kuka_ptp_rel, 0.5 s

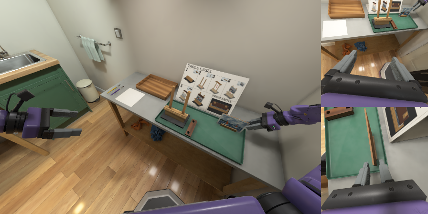R joints 151 46 -39 83 43 -68 76, 427 -570 97, 33 43 -84, 79 -62 0, 28. L joints 152 109 54 127 91 92 -60, 407 296 287, 36 -67 -65, -87 -49 1, 94. Torso joints 696. Camera 130 -9 632, 68 -7 -73, -11 -99 0

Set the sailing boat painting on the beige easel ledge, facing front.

R: PTP_REL {A1 0.89, A2 -0.43, A3 -0.52, A4 0.23, A5 0.13, A6 -0.49, A7 0.23}
R: GRIP(0.2)
